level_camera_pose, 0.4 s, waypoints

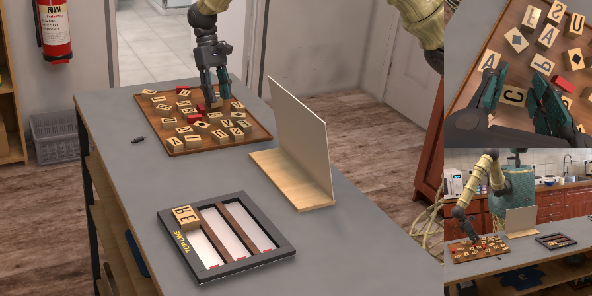R 17 691 1485, 23 91 -35, -84 0 -54, 41. Base. Camera 752, 2 51 86, 100 -4 0
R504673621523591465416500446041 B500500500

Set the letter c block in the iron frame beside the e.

R503664606523591465416501446031
